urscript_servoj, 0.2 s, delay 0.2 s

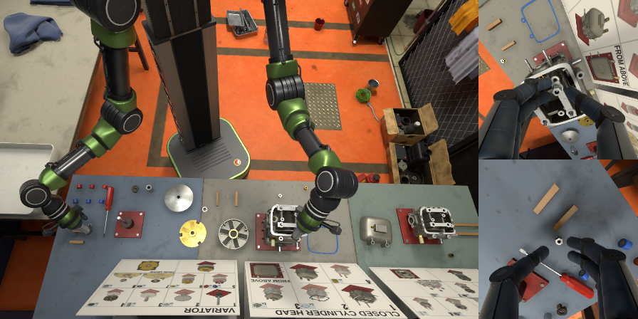R joints 67 11 82 40 -90 95, 324 -618 51, 0 0 -100, -94 -33 0, 25, tips 0 -22 145, 12 20 147, -12 20 147. L joints -14 41 68 28 -82 135, 709 15 250, 0 1 -100, 47 -88 -1, 19, tips 0 19 145, 12 -18 147, -12 -18 147. Torso joints 712. Base. Camera 740 -253 1080, -34 23 -91, 48 88 4
servoj([1.1775, 0.1961, 1.4312, 0.7003, -1.5757, 1.6514]) # right
rq_move(204) # right
set_thumb([0.000, -0.022, 0.145]) # right
set_index([0.012, 0.020, 0.147]) # right
set_middle([-0.012, 0.020, 0.147]) # right
servoj([-0.2394, 0.7190, 1.1940, 0.4951, -1.4261, 2.3522]) # left
rq_move(216) # left
set_thumb([0.000, 0.019, 0.145]) # left
set_index([0.012, -0.018, 0.147]) # left
set_middle([-0.012, -0.018, 0.147]) # left
set_torso([0.712])
set_base([0.000, 0.000, 0.0000])

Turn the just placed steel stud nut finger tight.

servoj([1.1763, 0.1963, 1.4309, 0.6998, -1.5748, 1.6520]) # right
rq_move(202) # right
set_thumb([0.000, -0.022, 0.146]) # right
set_index([0.012, 0.021, 0.147]) # right
set_middle([-0.012, 0.021, 0.147]) # right
servoj([-0.2740, 0.6696, 1.2801, 0.2689, -1.3000, 2.7385]) # left
set_index([0.012, -0.017, 0.147]) # left
